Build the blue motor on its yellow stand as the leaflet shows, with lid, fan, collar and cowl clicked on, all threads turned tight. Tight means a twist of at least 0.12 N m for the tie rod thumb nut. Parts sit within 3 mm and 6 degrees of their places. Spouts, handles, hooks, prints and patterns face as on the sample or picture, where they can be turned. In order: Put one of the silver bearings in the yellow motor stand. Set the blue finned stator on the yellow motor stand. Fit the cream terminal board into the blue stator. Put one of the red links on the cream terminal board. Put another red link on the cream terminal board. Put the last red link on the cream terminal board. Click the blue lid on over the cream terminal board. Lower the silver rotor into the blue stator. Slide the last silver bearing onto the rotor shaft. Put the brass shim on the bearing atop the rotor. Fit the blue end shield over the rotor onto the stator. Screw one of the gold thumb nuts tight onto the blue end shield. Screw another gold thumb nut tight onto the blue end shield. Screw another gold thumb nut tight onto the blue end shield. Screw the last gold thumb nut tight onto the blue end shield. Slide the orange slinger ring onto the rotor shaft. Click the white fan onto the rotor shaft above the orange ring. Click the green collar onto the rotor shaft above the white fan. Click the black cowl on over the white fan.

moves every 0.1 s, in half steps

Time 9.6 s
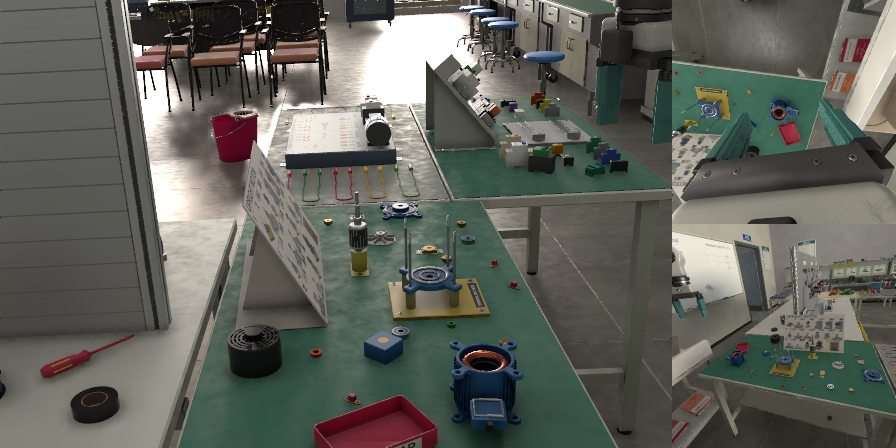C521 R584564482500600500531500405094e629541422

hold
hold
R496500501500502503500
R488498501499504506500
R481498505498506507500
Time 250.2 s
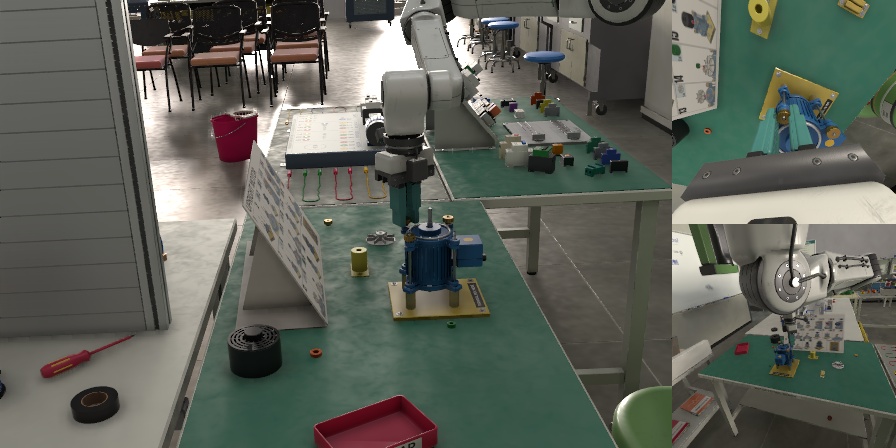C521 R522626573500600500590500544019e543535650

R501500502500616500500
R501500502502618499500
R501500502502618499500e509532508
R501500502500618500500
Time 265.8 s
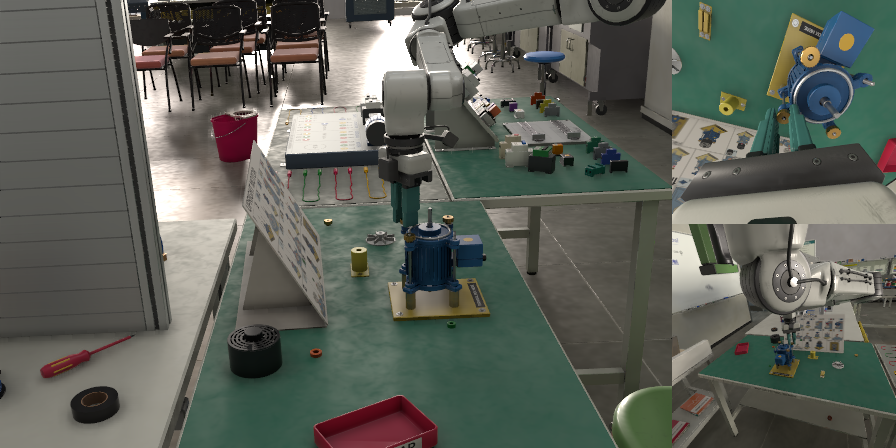C521 R522626573500600500543500410019e547549653

R501500502500616500500e513540502
R501500502500618500500
R501500502500618500500e515542500
R501500502500618500500
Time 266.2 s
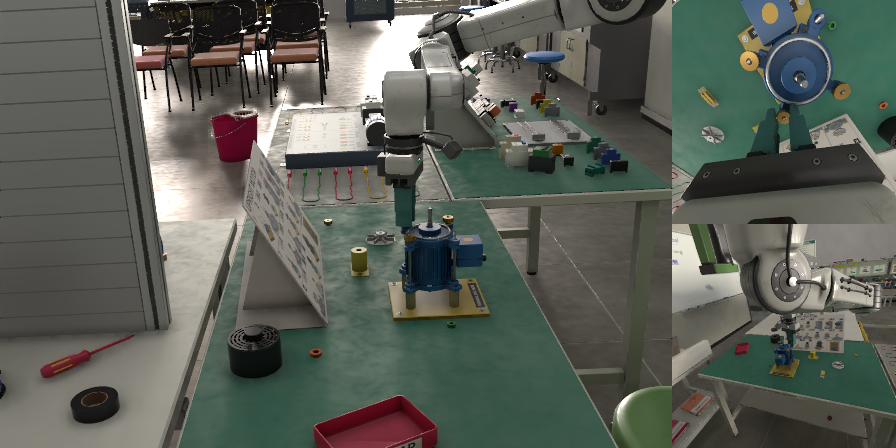C521 R522626573500600500462500408019e550558654

R501500502500618500500e516544497
R501500502500592500500
R501500502500546500500
hold
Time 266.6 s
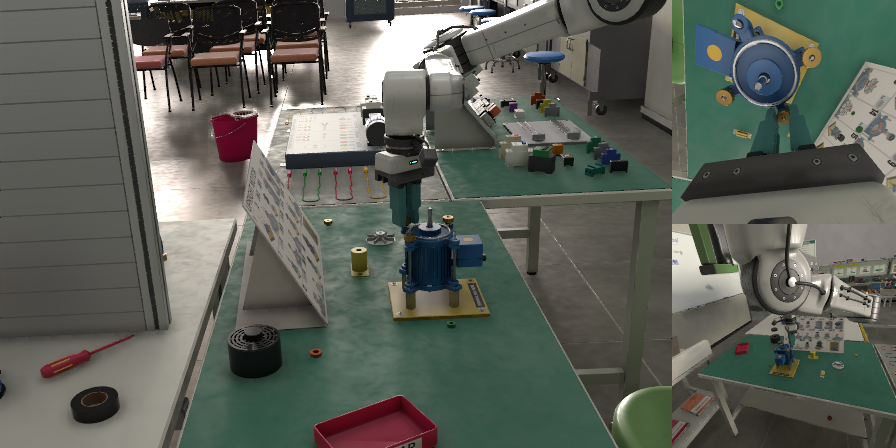C521 R522626573500600500415500447019e553565653

R501500502500502500500
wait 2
R501500502500498500510
R501500502500498500506
hold
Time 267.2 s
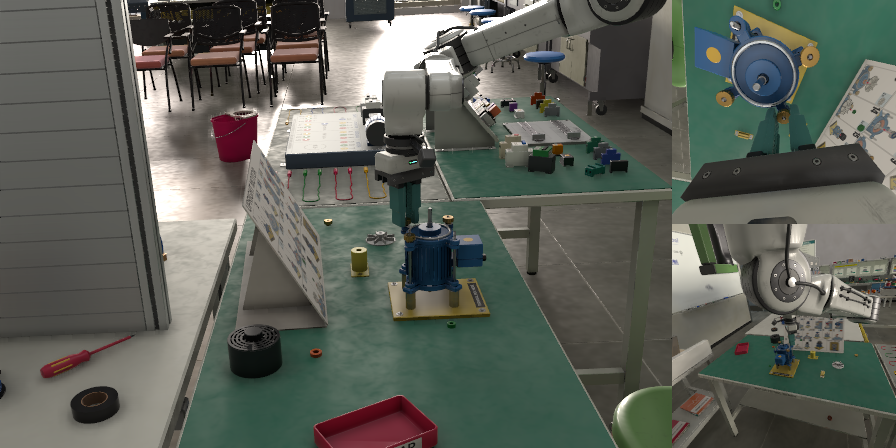C521 R522626573500600500414500448019e553565653

hold
hold
hold
R502498499500492500500
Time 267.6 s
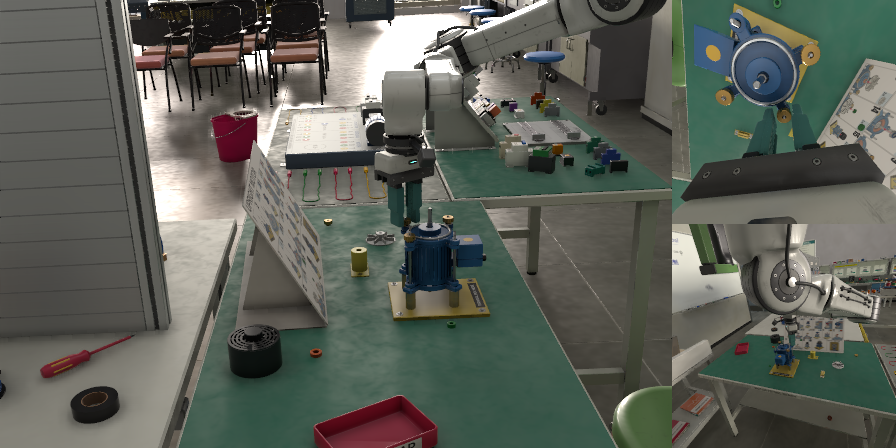C521 R521626573500600500415500448025e553565653

R502498499500456500500
R502500499500416500500e484460503
R500500500500394500500
R500498500500390500500
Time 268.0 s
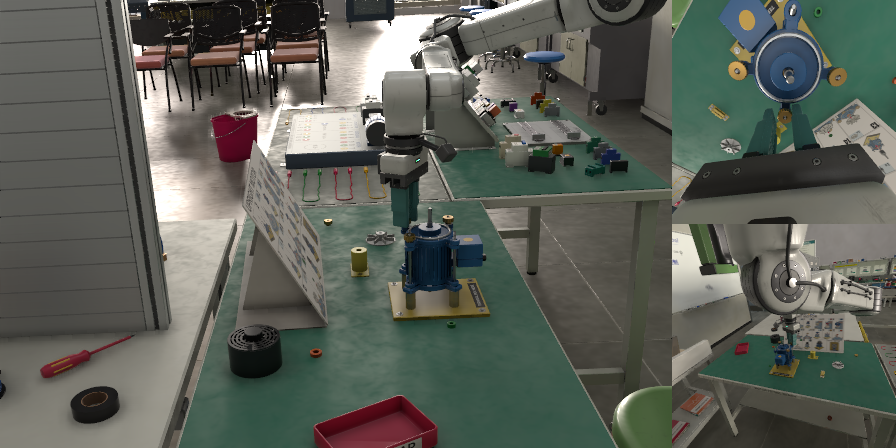C521 R522626573500600500458500409025e551559654

R499498498500390500500e485458498
R499498498500390500500
R500500500500390500500
R502500499500390500500e489462499
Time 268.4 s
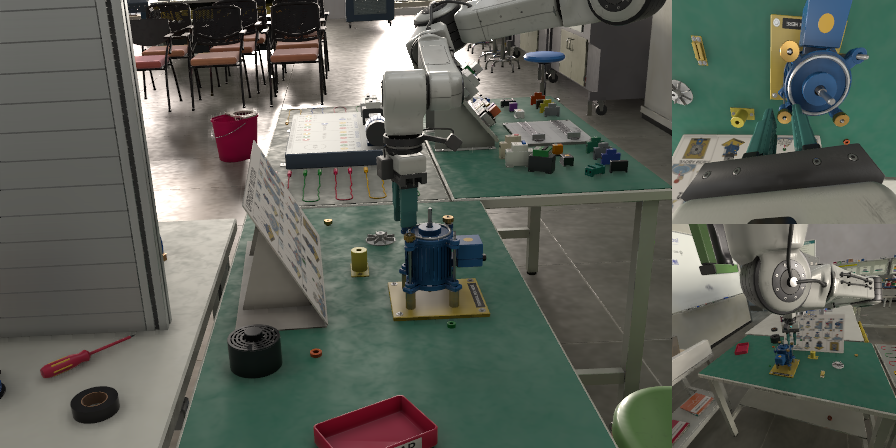C521 R521626573500600500535500406025e548551653

R502500499500390500500
R500498500500390500500e488460493
R501498502500392500500
R500498500500392500500e490462493
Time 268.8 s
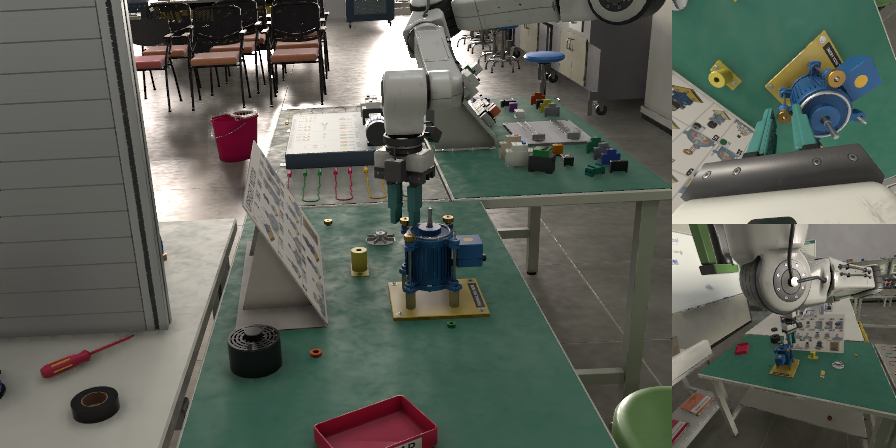C521 R522626573500600500591500458025e545543652

R500500500500390500500
R498500499501390502500e491466492
R500500500500390500500
R502500499500398500500e490464488
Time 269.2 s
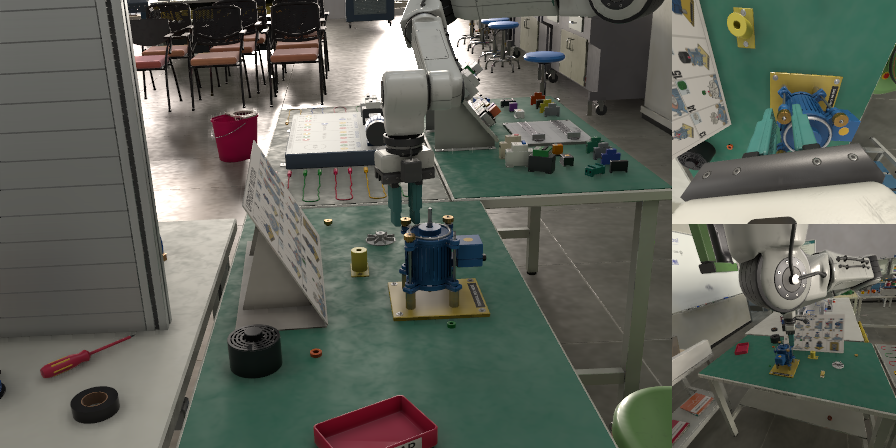C521 R521626573500600500597500525025e543536650

R500500500500434500500
R500498500500474500500
hold
R500498500500500500487
hold
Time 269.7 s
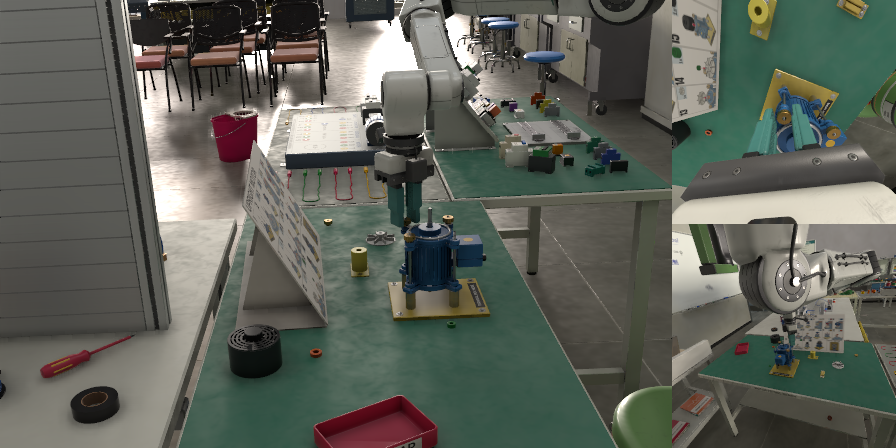C521 R521626573500600500585500552025e543533649

hold
hold
hold
hold
R500500500500506500500
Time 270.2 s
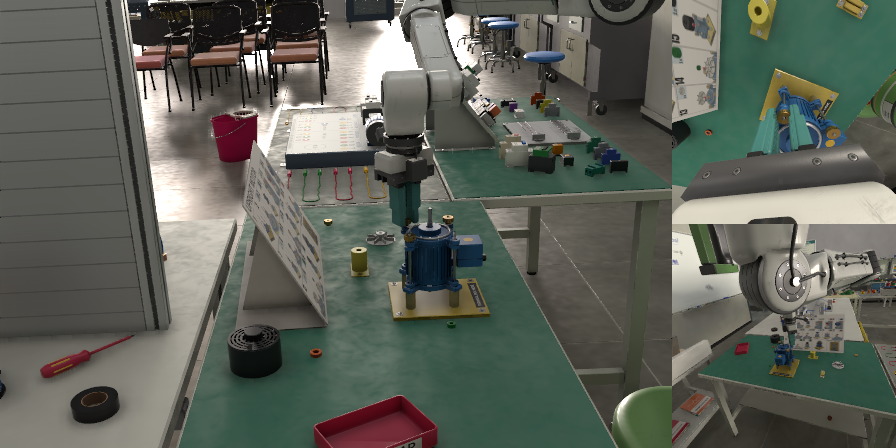C521 R521626573500600500585500552019e543533649

R500500500500540500504
R500500500500576500500
R500500500500594500500
R500500500500596500500e510530512
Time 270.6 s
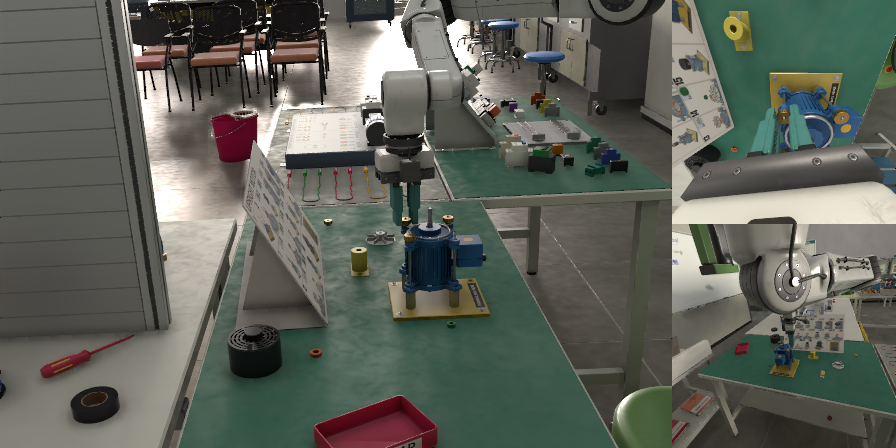C521 R522626573500600500599500511019e544538651

R500500500500598500500
R500500500500598500500e509530510
R500500500500600500500
R500500500500594500500e508528506
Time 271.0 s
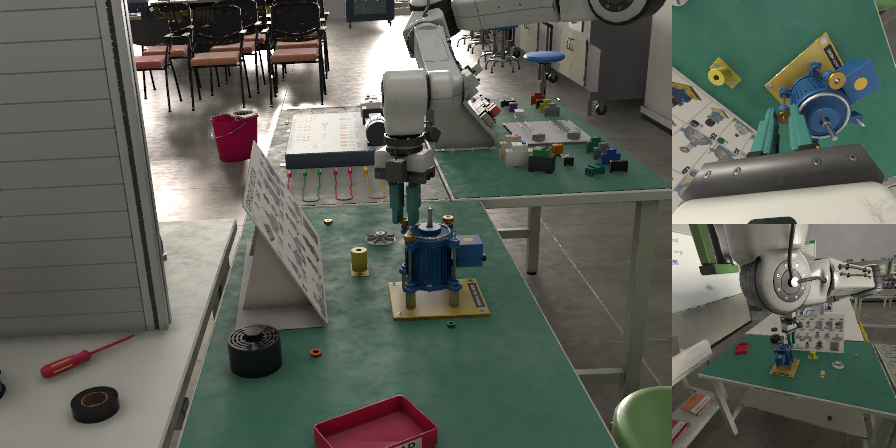C521 R522626573500600500583500445019e546544652

R500500500500562500500
hold
hold
hold
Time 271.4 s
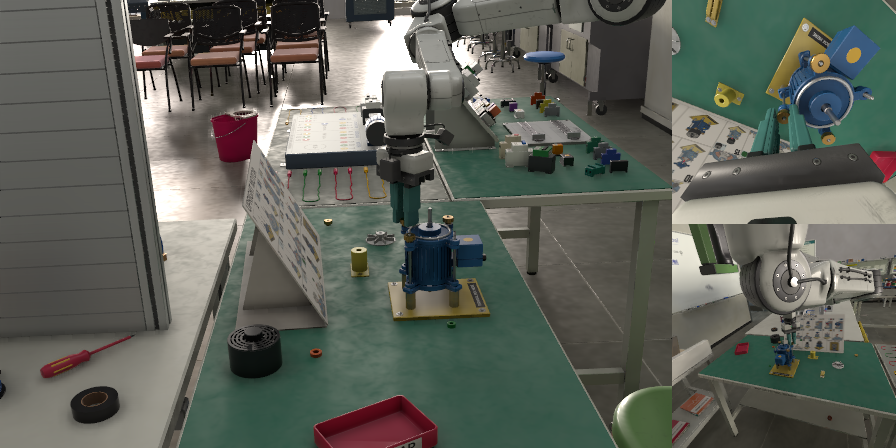C521 R522626573500600500565500424018e546546653

R500500500500530500500
R500500500500554500500
R501500502500544500500
hold
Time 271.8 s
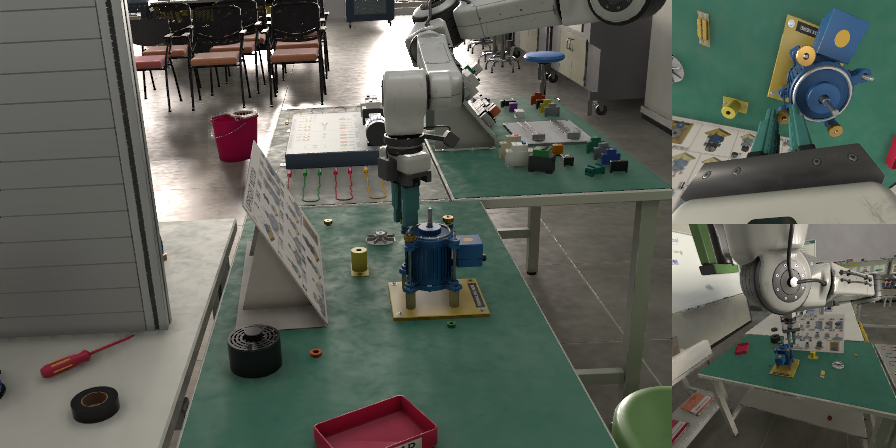C521 R522626573500600500547500412018e547549653

hold
hold
R498500501501502502510
R498500501501502502508
hold
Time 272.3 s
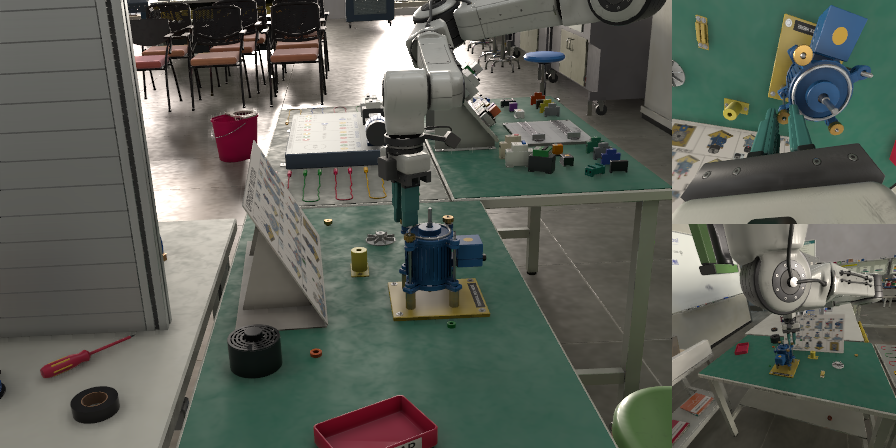C521 R522626573500600500543500410018e547549653

hold
hold
hold
hold
hold
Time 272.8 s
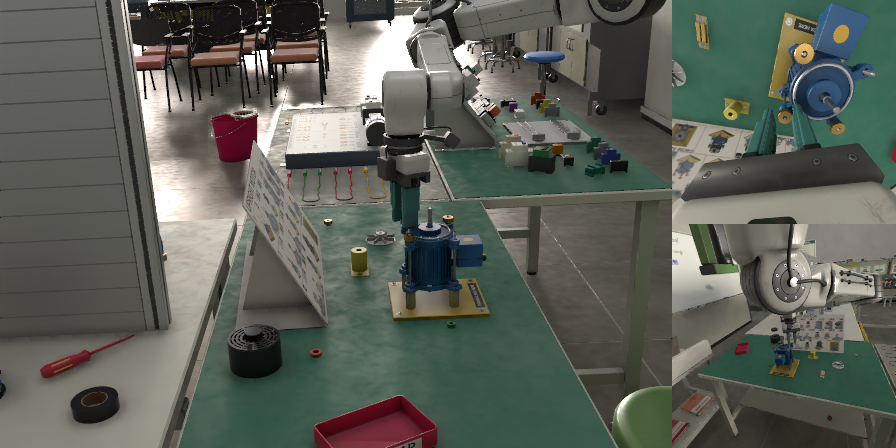C521 R521626573500600500543500410026e547549653

hold
hold
R502462499500492500512e494466502
R500430506500484500500
R487428533500476500500
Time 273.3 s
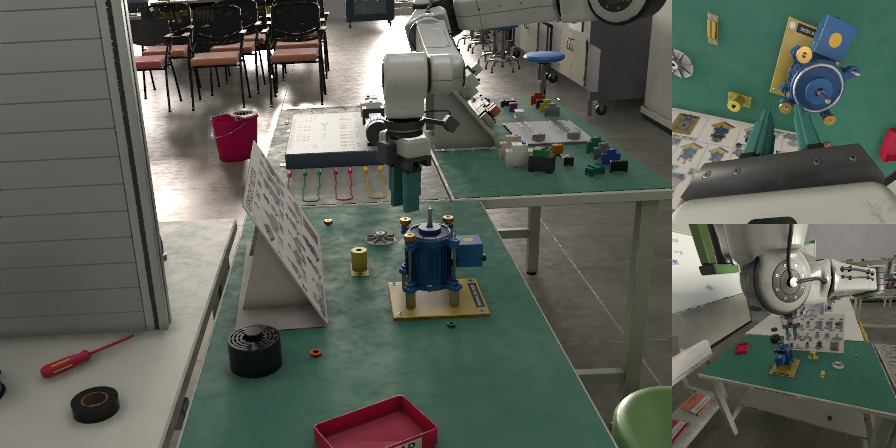C521 R521617574499600500549500413035e547544654

R475454564499472498500
R465486587500470500500
R463512596500470500500
R460526599502470499500e539494543
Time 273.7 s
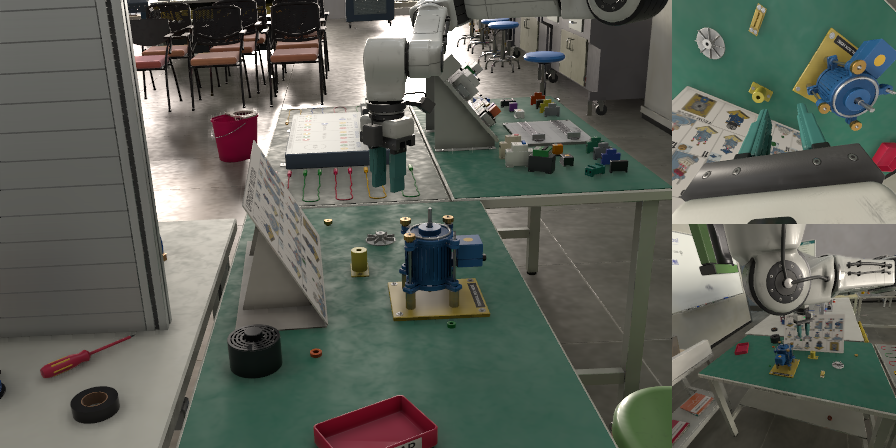C521 R514615592500600500567500425038e554539664

R460528599502470499500e538494539
R460530599500470500500e535494534
R462534598500470500500
R461536597501468502500
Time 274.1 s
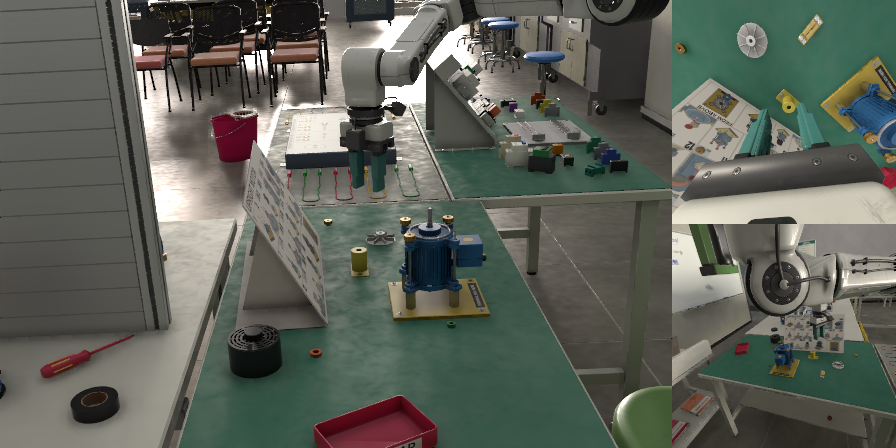C521 R506622612501600500581500442038e562538671

R463540594501468502500
R463544594500470500500e518510513
R462544592500470500500
R462546592501468502500
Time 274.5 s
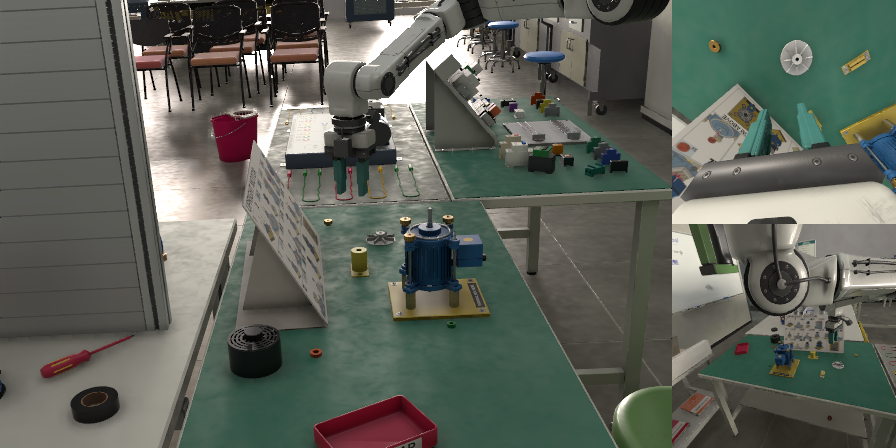C521 R498631632501600500592499461038e566541674

R464550592501468502500
R463552590502470501500
R463552590502470501500e490526488
R465554587500468500500e487528483
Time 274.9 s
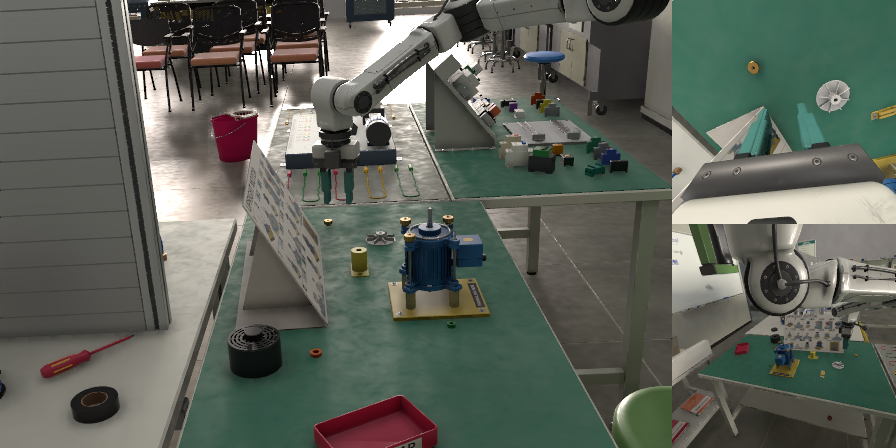C521 R491641648500600500598500479038e566547673

R465552587500470500500e481534476
R469548573501474502500
R475538559502478501500
R487522533
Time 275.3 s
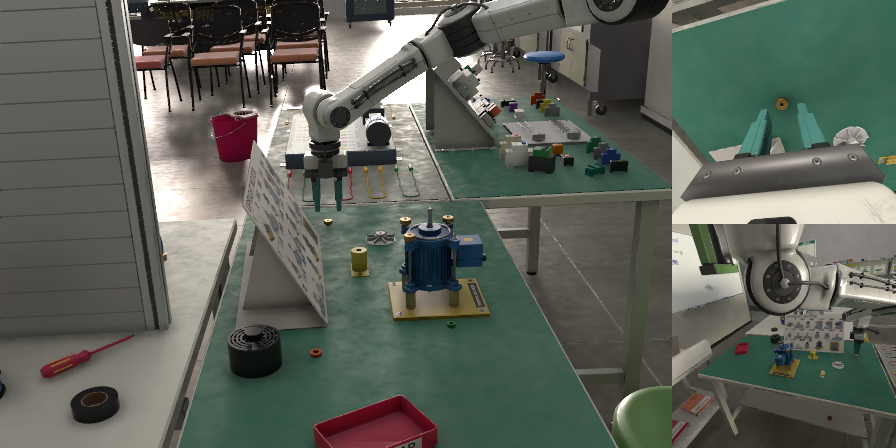C521 R485652665501600500600499500038e562554669

hold
R498498501501498502500
hold
R500498500500500500500
hold
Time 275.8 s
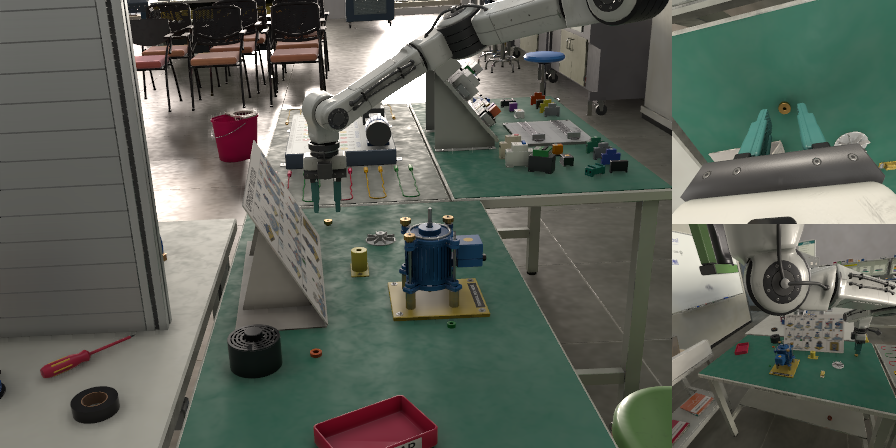C521 R484652665500600500600500501038e562555668

R499508498
R501526498
R501538498
R502538499
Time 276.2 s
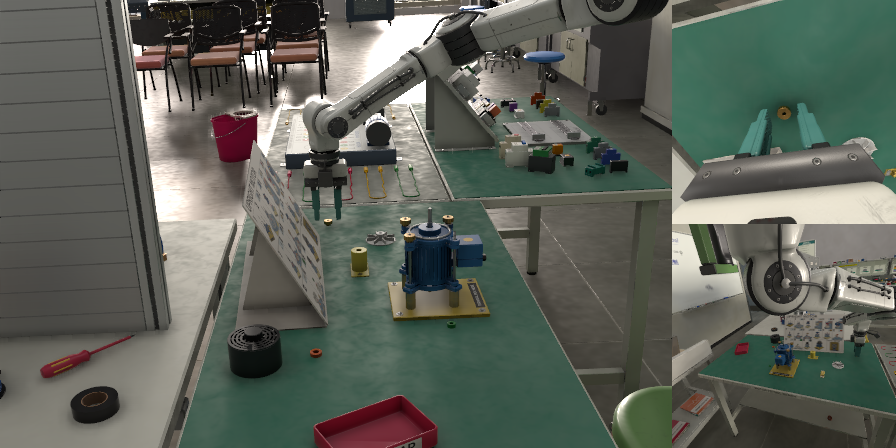C521 R484657665500600500600500501038e561558666

R500526500
hold
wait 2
R502500499500500500462
hold
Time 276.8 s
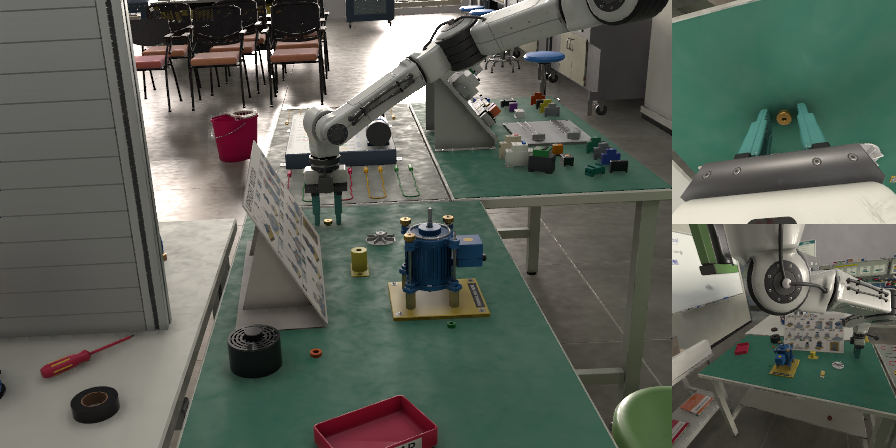C521 R484660665500600500600500501038e561561665

hold
hold
hold
hold
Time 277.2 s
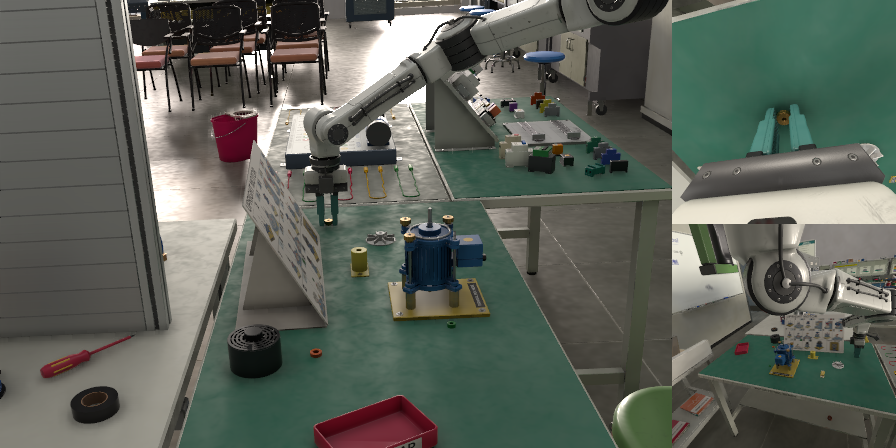C521 R485660665500600500600500501019e561561665

hold
hold
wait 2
R508468483500482500500e507470519
R518442461500462500500e516448535
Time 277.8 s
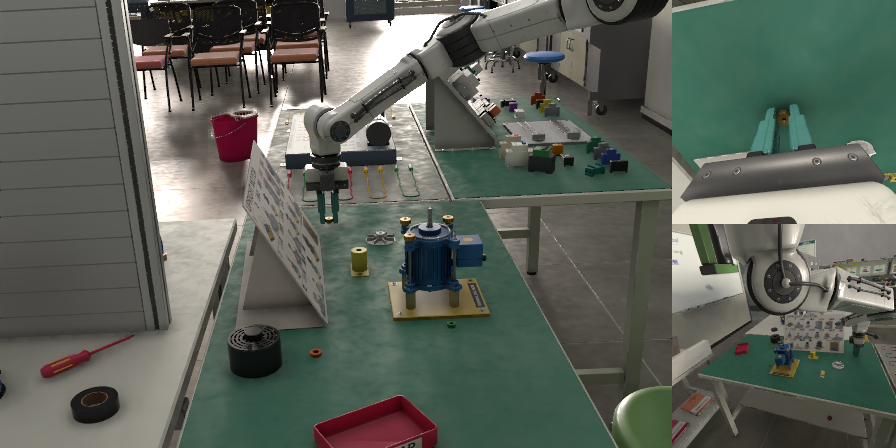C521 R485658664500600500600500505019e561559666

R530434439500444500500e522444540
R542450421499434498500e524454533
R547454411499430498500e513456523
R547456409499430498500e509456516
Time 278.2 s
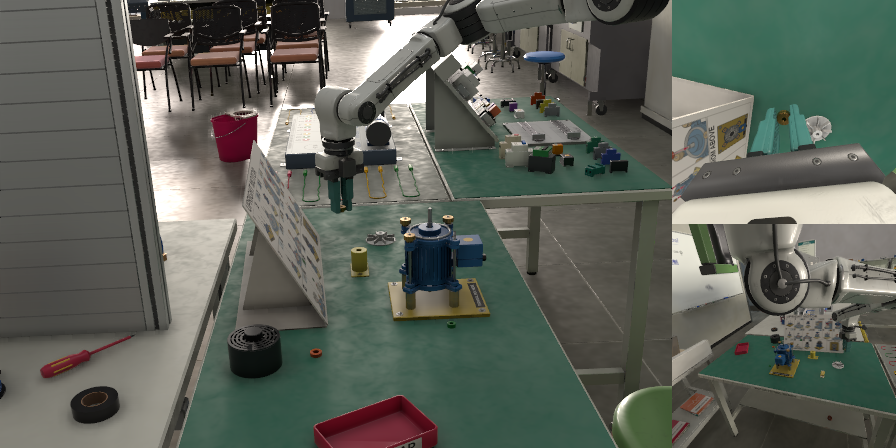C521 R494645647500600501585500553019e565548673

R547458410500430500500e503462510
R547456409500430500500e500458506
R547458409499430498500
R546458408499428498500
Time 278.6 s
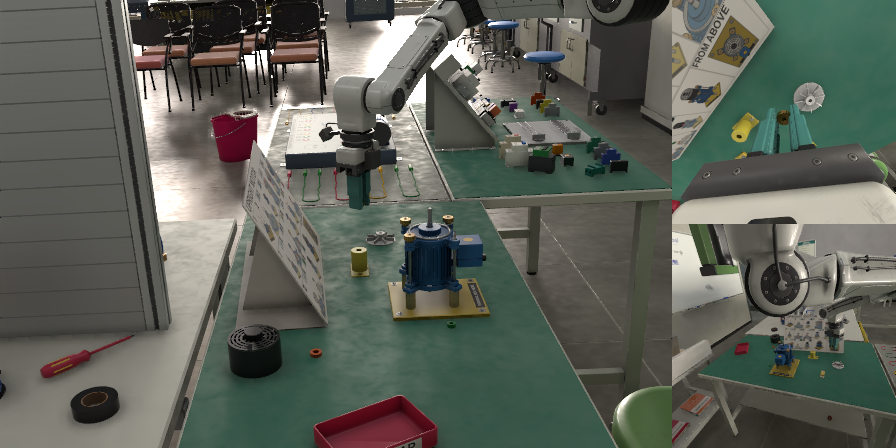C521 R503636628500600501549499587019e565539674

R544456408498428499500
R547456409500430500500
R547458409500430500500e473460479
R545456410500430500500
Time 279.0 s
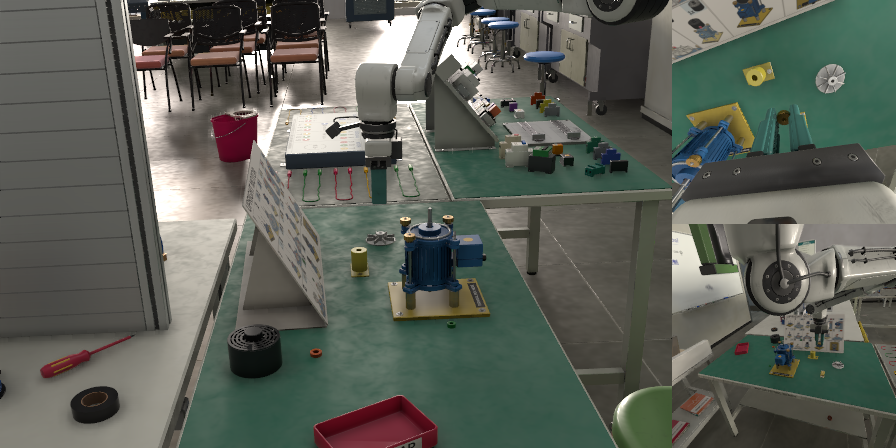C521 R513627609499600501499499600019e561532671

R544456408499430498500
R546458408499430498500
R547458409499430498500
R547458411500430500500
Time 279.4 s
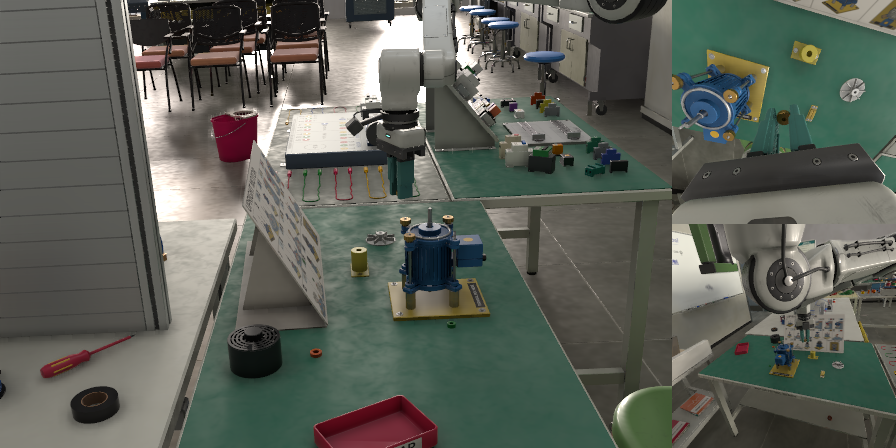C521 R523618590500600501450500587019e554525664

R547456409500430500500e460464447
R546458408500430500500e458466439
R546468406499430498500e456476434
R548480405499430498500e455488430
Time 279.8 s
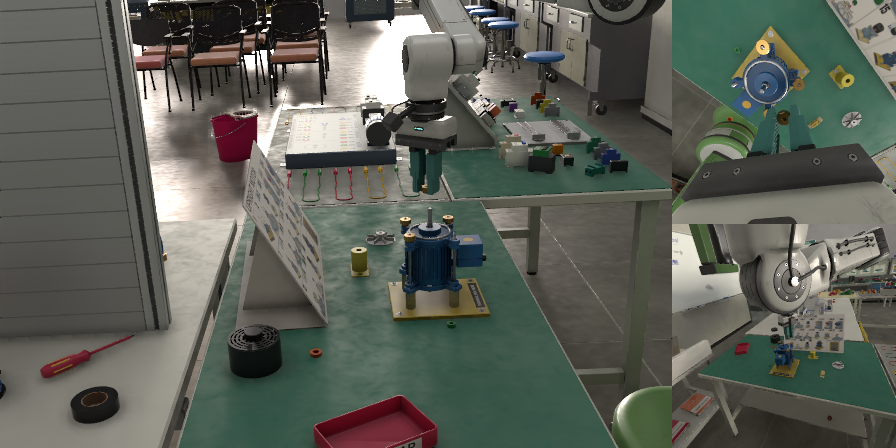C521 R532611571500600500414500551019e545519651

R548498407500430500500e454504420
R547518411500432500500e456518419
R535542434500440500500e465534431
R519552459498452501500e478536452
